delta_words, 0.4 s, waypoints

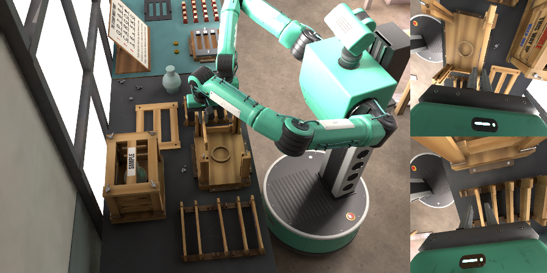R 69 1381 1322, 2 99 -14, -100 1 -9, 28. L -26 1200 1061, 1 100 0, -100 1 -10, 8. Base. Camera 1472, -1 77 63, 100 2 0

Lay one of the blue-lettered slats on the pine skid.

R right 0 tipaway 0 L left 7 down 10 away 13 tipleft 1 close 8 B500500500
